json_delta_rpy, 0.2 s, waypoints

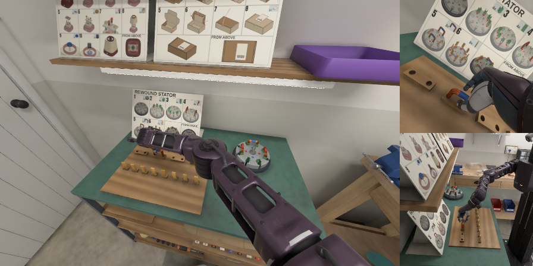R 629 141 924, 6 16 -98, 94 -34 0, 13, tips 13 21 104, 13 58 105, 5 36 62, -8 34 55, -18 33 50. Base. Head -7 39. Camera 136 -11 1418, 77 -10 -63, -13 -99 0

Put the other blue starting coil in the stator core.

{"arm": {"position": {"x": 0.1, "y": 0.1, "z": 0.3}, "grip": 0.09, "thumb": {"thumb_x": 0.0, "thumb_y": 4.0, "thumb_z": 0.0}, "index": {"index_x": 0.0, "index_y": -5.0, "index_z": 0.0}, "middle": {"middle_x": -0.1, "middle_y": 0.5, "middle_z": -0.1}, "ring": {"ring_x": -0.1, "ring_y": 0.2, "ring_z": 0.0}, "little": {"little_x": 0.2, "little_y": -0.1, "little_z": 0.0}}, "base": {"forward": 0.0, "left": -0.1, "turn_left": 0.0}, "head": {"pan": 0.2, "tilt": 0.1}}
